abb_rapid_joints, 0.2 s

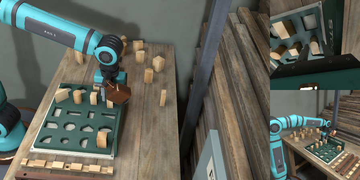R joints 10 -4 109 0 74 83, 604 -95 58, 0 0 -100, 100 -5 0, 42. Camera 695 -863 791, 0 75 -67, 100 3 4
MoveAbsJ [10.0,-3.5,109.0,0.1,74.3,83.0], vmax, fine, tool0;
g_MoveTo 41.9;

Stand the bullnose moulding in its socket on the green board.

MoveAbsJ [9.9,-3.6,108.6,0.1,74.8,83.0], vmax, fine, tool0;
